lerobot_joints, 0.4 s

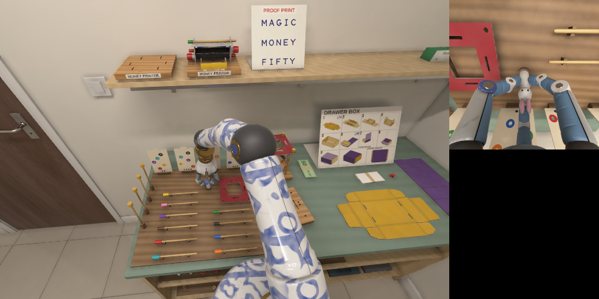R joints -15 49 12 82 -12 50 -33, 568 210 857, 0 0 -100, 45 90 0, 14, tips 0 -14 146, 14 8 146, -14 8 146. Torso joints 534. Base. Head -2 43. Camera 24 149 1564, 73 -2 -68, -3 -100 0
{"j1.pos": -14.9, "j2.pos": 49.2, "j3.pos": 11.7, "j4.pos": 81.5, "j5.pos": -11.6, "j6.pos": 50.1, "j7.pos": -33.4, "grip.pos": 10, "thumb_x.pos": 0.0, "thumb_y.pos": -14.2, "thumb_z.pos": 146.0, "index_x.pos": 13.6, "index_y.pos": 8.1, "index_z.pos": 146.0, "middle_x.pos": -13.6, "middle_y.pos": 7.8, "middle_z.pos": 146.0, "t1.pos": 534.4, "forward.pos": 0.0, "left.pos": 0.0, "turn_left.pos": 0.0, "pan.pos": -1.6, "tilt.pos": 43.1}

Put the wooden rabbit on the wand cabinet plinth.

{"j1.pos": -7.5, "j2.pos": 40.7, "j3.pos": 12.9, "j4.pos": 93.5, "j5.pos": -11.5, "j6.pos": 46.7, "j7.pos": -40.4, "grip.pos": 0, "thumb_x.pos": 0.0, "thumb_y.pos": -6.2, "thumb_z.pos": 142.0, "index_x.pos": 3.6, "index_y.pos": 1.4, "index_z.pos": 140.0, "middle_x.pos": -3.4, "middle_y.pos": 1.8, "middle_z.pos": 141.0, "t1.pos": 534.5, "forward.pos": -0.1, "left.pos": -0.1, "turn_left.pos": 0.0, "pan.pos": -1.6, "tilt.pos": 43.1}
